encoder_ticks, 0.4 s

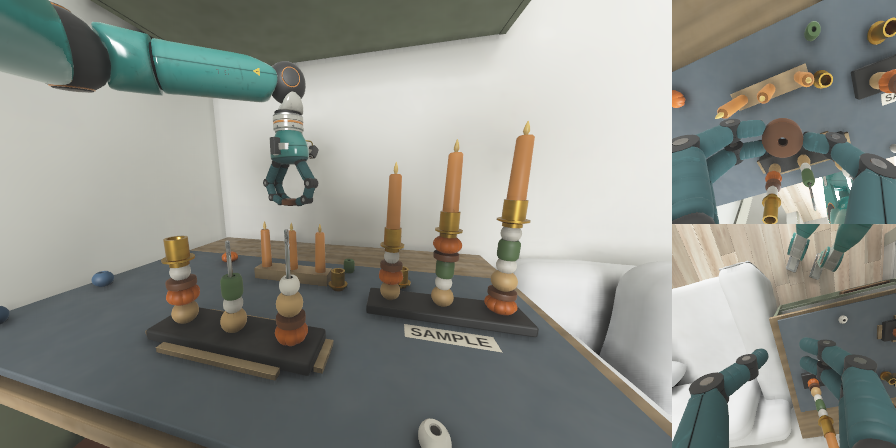R joints 126 56 -78 110 -63 91 150, 391 -71 294, 1 -1 -100, -36 93 -1, 34, tips 0 -26 146, 12 25 147, -12 25 147. L joints 64 99 -42 97 -79 92 -63, 433 471 195, 0 0 -100, 13 -99 0, 34, tips 0 26 129, 12 -26 130, -12 -25 130. Torso joints 450. Base. Head 46 11. Camera 171 66 247, 68 70 -19, 72 -70 0
3481,2688,1164,3298,1326,3088,3757,34,0,-26,146,12,25,147,-12,25,147,2778,3171,1572,3157,1152,3097,1326,34,0,26,129,12,-26,130,-12,-25,130,450,0,0,2048,2570,2174

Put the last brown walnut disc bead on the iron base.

3479,2691,1164,3297,1325,3087,3753,34,0,-26,145,12,25,147,-12,25,146,2781,3166,1571,3156,1148,3102,1329,31,0,24,128,12,-24,129,-12,-24,130,450,3,-7,2060,2570,2174
